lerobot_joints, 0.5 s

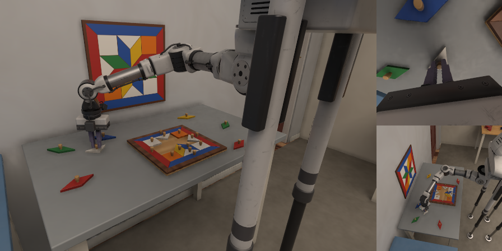R joints 12 92 -109 82 -86 71 105, 759 260 28, 1 -1 -100, -59 -81 0, 12. Torso joints 646. Base. Camera -80 493 449, 70 -60 -38, -64 -77 3
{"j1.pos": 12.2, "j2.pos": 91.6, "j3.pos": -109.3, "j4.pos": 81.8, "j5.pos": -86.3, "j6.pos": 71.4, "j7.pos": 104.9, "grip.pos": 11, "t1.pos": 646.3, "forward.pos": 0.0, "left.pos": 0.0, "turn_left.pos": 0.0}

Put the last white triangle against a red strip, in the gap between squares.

{"j1.pos": 14.2, "j2.pos": 94.1, "j3.pos": -108.6, "j4.pos": 85.4, "j5.pos": -86.3, "j6.pos": 72.2, "j7.pos": 103.8, "grip.pos": 0, "t1.pos": 646.3, "forward.pos": 0.0, "left.pos": 0.0, "turn_left.pos": 0.0}
